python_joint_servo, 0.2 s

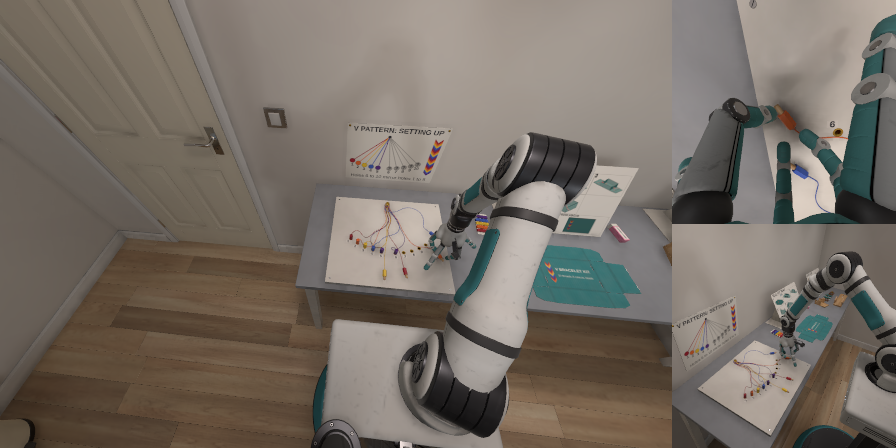R joints 19 47 104 -8 34 -42, 528 -180 863, -9 -5 -99, 86 49 -11, 39, tips 0 -27 147, 112 -36 130, 16 22 147, -16 22 147, -113 -37 129. Torso joints 767. Base. Camera 15 193 1704, 58 6 -81, 10 -100 0
arm.servo_j([0.330, 0.820, 1.808, -0.140, 0.589, -0.729])
arm.gripper.move(0.039)
arm.move_thumb(0.000, -0.027, 0.147)
arm.move_index(0.112, -0.036, 0.130)
arm.move_middle(0.016, 0.022, 0.147)
arm.move_ring(-0.016, 0.022, 0.147)
arm.move_little(-0.113, -0.037, 0.129)
torso.move(0.767)
base.move(0.000, 0.000, 0.000)

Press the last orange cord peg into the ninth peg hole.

arm.servo_j([0.327, 0.857, 1.790, -0.145, 0.570, -0.720])
arm.gripper.move(0.038)
arm.move_thumb(0.000, -0.028, 0.147)
arm.move_index(0.113, -0.037, 0.129)
